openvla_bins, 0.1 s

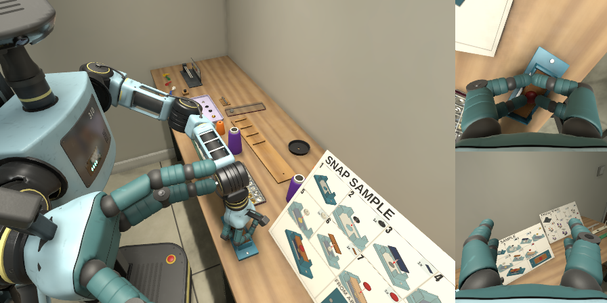R -23 80 231, 100 0 4, 3 81 -58, 112, tips 19 -66 131, 19 66 131, -19 66 131, -19 -66 131. L 49 239 753, 18 80 58, -64 54 -55, 0, tips 19 7 109, 19 -7 108, -19 -13 109, -19 14 109. Base. Camera 703, -4 -75 -66

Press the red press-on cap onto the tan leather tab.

128 128 128 128 128 128 255 128 128 128 128 128 128 128 128 128 128 128 128 128 130 129 128 128 128 0 128 128 128 128 128 128 128 128 128 128 128 128 128 128 128
